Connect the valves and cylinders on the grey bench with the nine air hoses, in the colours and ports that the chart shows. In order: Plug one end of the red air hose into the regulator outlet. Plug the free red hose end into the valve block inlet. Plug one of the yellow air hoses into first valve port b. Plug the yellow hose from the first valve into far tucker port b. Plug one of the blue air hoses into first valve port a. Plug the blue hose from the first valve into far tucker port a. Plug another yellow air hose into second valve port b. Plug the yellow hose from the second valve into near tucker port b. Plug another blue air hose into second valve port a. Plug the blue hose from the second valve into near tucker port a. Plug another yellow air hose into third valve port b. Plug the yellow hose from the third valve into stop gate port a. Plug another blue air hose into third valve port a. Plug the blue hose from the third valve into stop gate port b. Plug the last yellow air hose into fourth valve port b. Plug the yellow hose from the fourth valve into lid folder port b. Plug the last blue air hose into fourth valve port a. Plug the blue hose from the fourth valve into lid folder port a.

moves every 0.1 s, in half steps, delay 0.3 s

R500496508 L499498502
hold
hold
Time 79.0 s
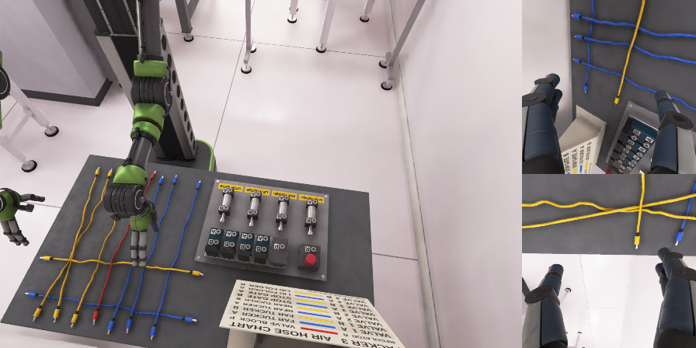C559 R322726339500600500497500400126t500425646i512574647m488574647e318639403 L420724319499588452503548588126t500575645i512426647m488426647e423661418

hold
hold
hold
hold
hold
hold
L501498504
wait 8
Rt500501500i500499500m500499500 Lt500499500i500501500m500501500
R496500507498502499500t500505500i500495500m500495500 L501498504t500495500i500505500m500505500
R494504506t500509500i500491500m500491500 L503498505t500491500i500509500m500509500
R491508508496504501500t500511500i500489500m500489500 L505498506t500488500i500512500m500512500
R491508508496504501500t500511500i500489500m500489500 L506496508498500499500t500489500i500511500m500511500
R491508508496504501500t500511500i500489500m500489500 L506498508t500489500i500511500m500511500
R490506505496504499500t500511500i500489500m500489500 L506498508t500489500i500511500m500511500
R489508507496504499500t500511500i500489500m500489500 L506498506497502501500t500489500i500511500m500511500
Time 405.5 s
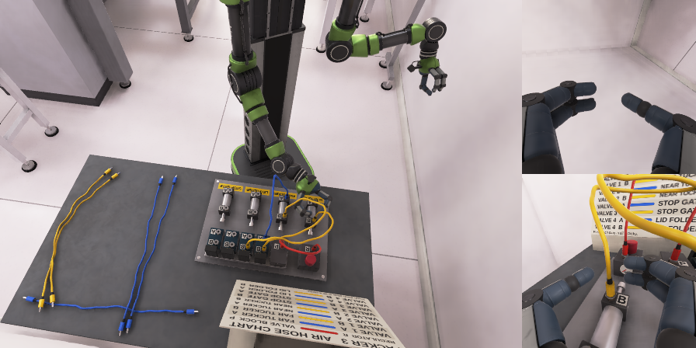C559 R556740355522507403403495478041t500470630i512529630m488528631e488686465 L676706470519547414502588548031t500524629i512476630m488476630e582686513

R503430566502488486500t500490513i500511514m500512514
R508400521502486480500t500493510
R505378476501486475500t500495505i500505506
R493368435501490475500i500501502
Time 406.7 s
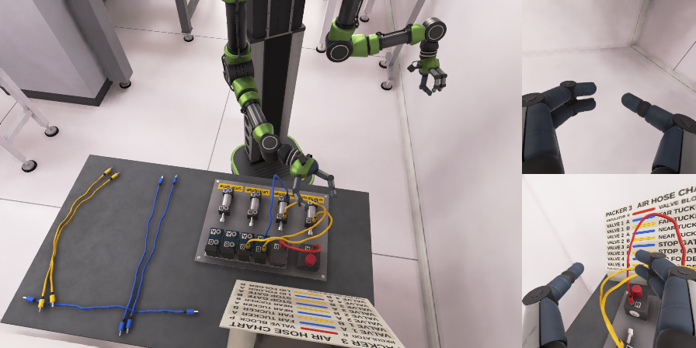C559 R546694344535506406408520467067t500458645i512542646m488542646e485686472 L676706469519547414502588548031t500524629i512476630m488476630e582686513

R363486430518500497500t500505498i500496498m500495498
R356522445517502499500t500496496i500502496m500502496
R355550461518502502500t500500493i500499493m500499493
R357570481518504502500
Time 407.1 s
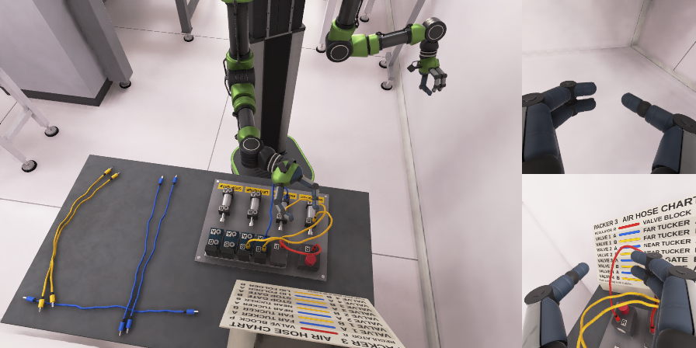C559 R528685330536513407409526468057t500463641i512537643m488537643e486686462 L676706470519547414502588548031t500524629i512476630m488476630e582686513

R362582499520504504500t500502493i500498493m500498493
R367590515524506505500t500504494i500497494m500497494
R370590528527506506500t500504499i500498499m500498499
R372588542531508508500t500503496i500497496m500497496
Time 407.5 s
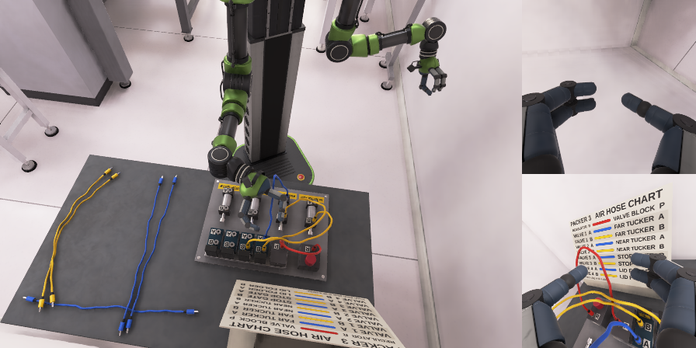C559 R505695325535522409408529472055t500464635i512535636m488535636e483685456 L676706469519547414502588548031t500524629i512476630m488476630e582686513

R375586553533508508500t500503499i500498499m500498499
R376582562535508509500t500508497i500493498m500493498
R378578569537508509500t500503499i500496499m500496499
R379572578539510510500t500502499
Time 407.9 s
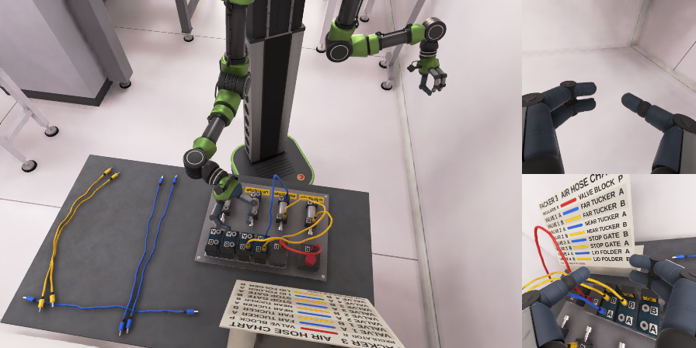C559 R484710330531537412406529480047t500468630i512532632m488532632e481685456 L676706469519547414502588548031t500524629i512476630m488476630e582686513

R381566585543512509500t500501500i500498499m500498499
R383562591545512510500t500504499i500497499m500497499
R386556596547514510500t500503500i500496500m500496500
R388552603547514510500t500503499i500497499m500497499
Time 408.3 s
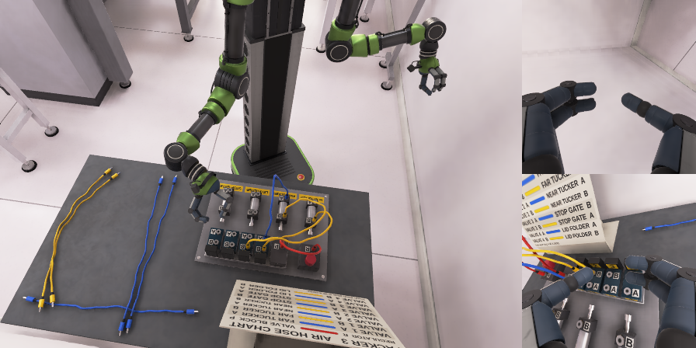C559 R465723342524556421404527490039t500472629i512528631m488528631e479685457 L676706469519547414502588548031t500524629i512476630m488476630e582686513

R389548606549516511500t500506497i500495498m500494498
R392544611551516512500t500501500i500499500m500499500
R395540614553516512500t500504499i500497499m500497499
R399538617557516512500t500498502i500501501m500501501
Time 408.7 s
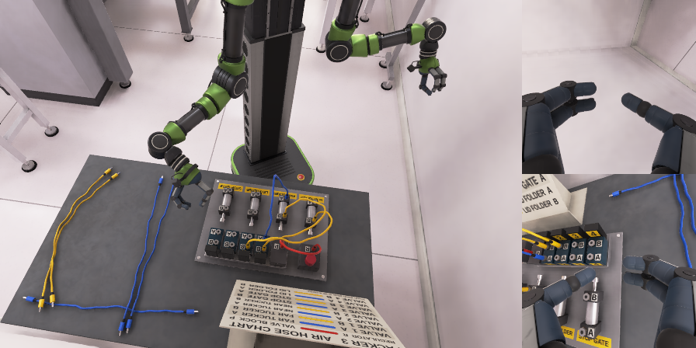C559 R446732358516575436403523504031t500476628i512524630m488524630e477685459 L676706469519547414502588548031t500524629i512476630m488476630e582686513

R402540618559518512500
R409544616563518511500
R420548609566518510500
R438550585560514508500t500499500
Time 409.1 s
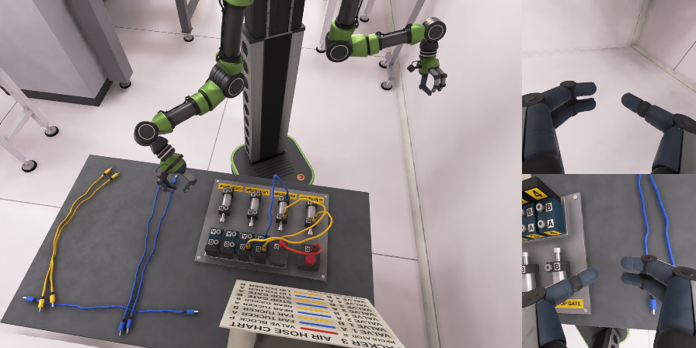C559 R429739377506592460403514518029t500477629i512523630m488523630e474685459 L676706469519547414502588548031t500524629i512476630m488476630e582686513

R459548558550512507500
R480536531532506504500
hold
R498506506
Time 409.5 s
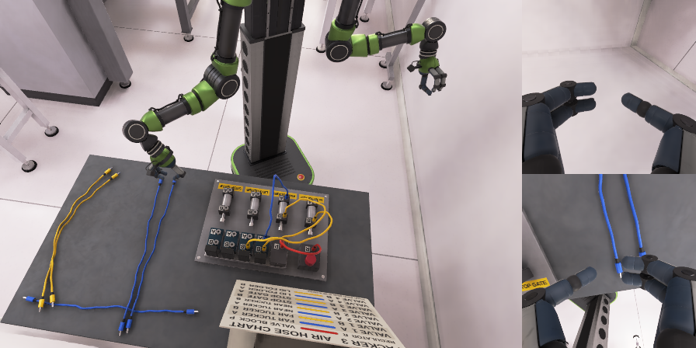C559 R418748393499600492404502529031t500476629i512523630m488523630e469684455 L676706470519547414502588548031t500524629i512476630m488476630e582686513

hold
hold
R499498502
R499512502500494500500t500501500m500499500
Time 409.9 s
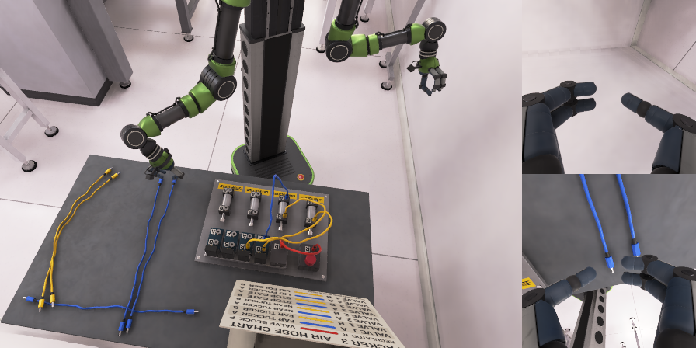C559 R417750394499600499405499530031t500475629i512523630m488523630e467683454 L676706469520547414502588548031t500524629i512476630m488476630e582686513

R501534503501482498500t500505498i500497499m500496499
R503560503501472498500t500505500i500495500m500495500
R503580503501470498500
R504580501501476498500t500501500i500499500m500499500
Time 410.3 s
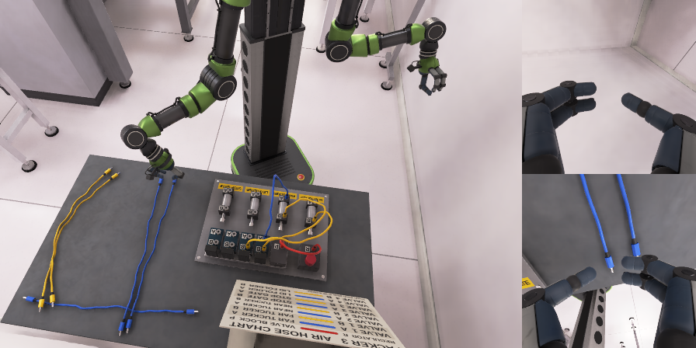C559 R417752394499600499404499527029t500476629i512523630m488522630e467683453 L676706470520547414502588548031t500524629i512476630m488476630e582686513

R504568501500484500500t500506497i500496498m500495498
R502546501t500501500i500499500m500499500
R501526503t500504498i500497499m500497499
R499510502500500500500t500498502i500500501m500502501
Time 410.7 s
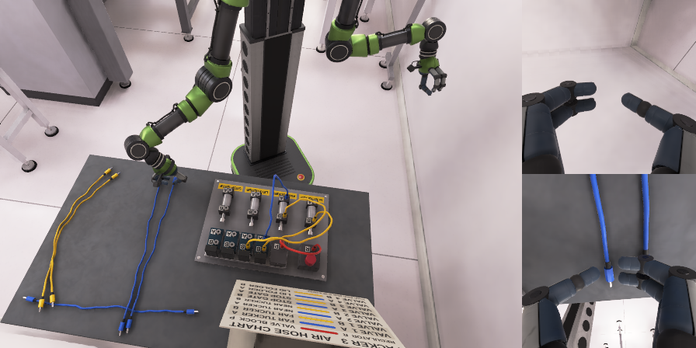C559 R418765394500600500401500513021t500481628i512519630m488518630e462681449 L676706469519547414502588548031t500524629i512476630m488476630e582686513

hold
Ri500501501
Rt500497503
Rt500502502i500497501m500496501
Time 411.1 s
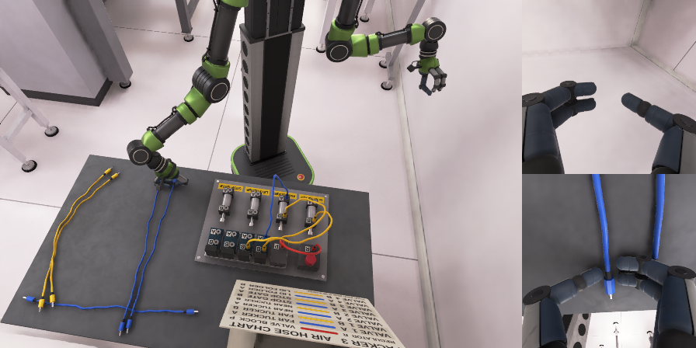C559 R418768395500600500401500512017t500483628i512517630m488517630e461681448 L676706469520547414502588548031t500524629i512476630m488476630e582686513

R501500503t500503501i500496500
Rt500504501i500495500m500495500
Rt500504501i500495500m500495500
Rt500504501i500495501m500495500
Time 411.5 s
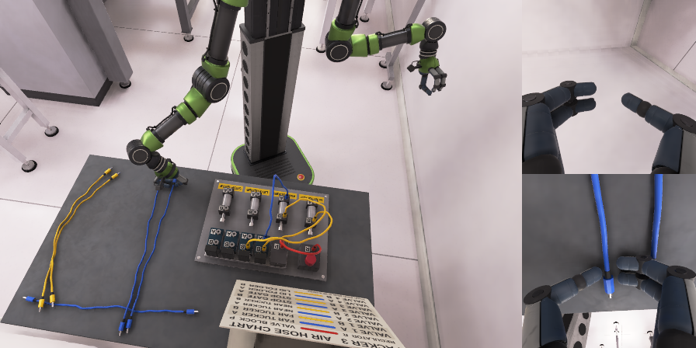C559 R418768395500600500401500512015t500484629i512516631m488516631e461681448 L676706470520547414502588548031t500524629i512476630m488476630e582686513

Rt500504501i500495500m500495500
Rt500499501i500495500m500500499
Rt500499500i500494499m500500499
Ri500494499
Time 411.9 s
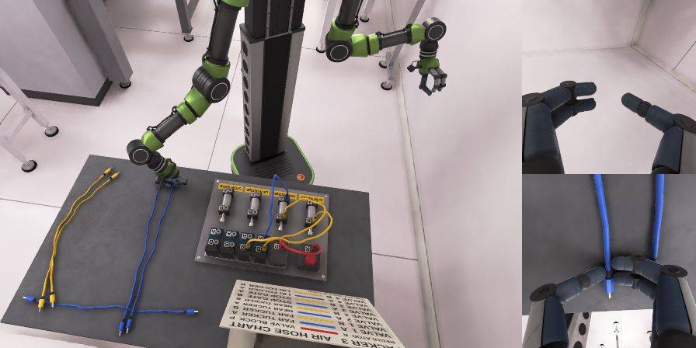C559 R418767395500600500401500512006t500488629i512511631m488512631e461681449 L676706470520547414502588548031t500524629i512476630m488476630e582686513

R499502502i500494499
Ri500494500
Ri500494499
R501500503i500498499
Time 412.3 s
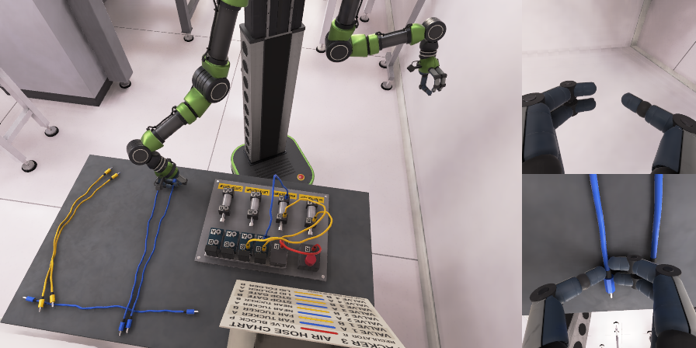C559 R418768395500600500401500512005t500487629i512507631m488512631e461681449 L676706469520547414502588548031t500524629i512476630m488476630e582686513

R501494503t500506496i500495496m500494497
R501484503t500512492i500491493m500490495
R501470503t500516489i500487491m500487493
R501456503
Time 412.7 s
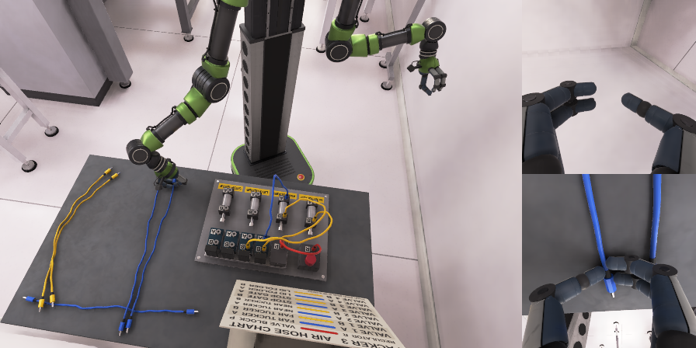C559 R417767395500600500401500512005t500487629i512505632m488512631e461681449 L676706469520547414502588548031t500524629i512476630m488476630e582686513

R501446503500502500500m500490494
R501444503500504500500
R501458503
hold
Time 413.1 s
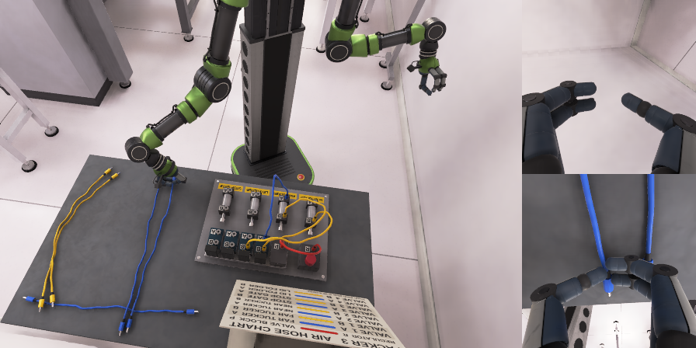C559 R418762395500600500401500512001t500489628i512505630m488509629e463682450 L676706469520547414502588548031t500524629i512476630m488476630e582686513

hold
hold
hold
hold
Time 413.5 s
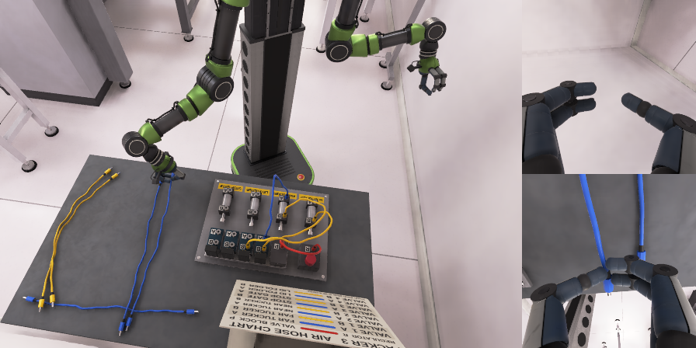C559 R418757395500600500401500514000t500489627i512505630m488509629e465682451 L676706469520547414502588548031t500524629i512476630m488476630e582686513

hold
R502500501
hold
hold
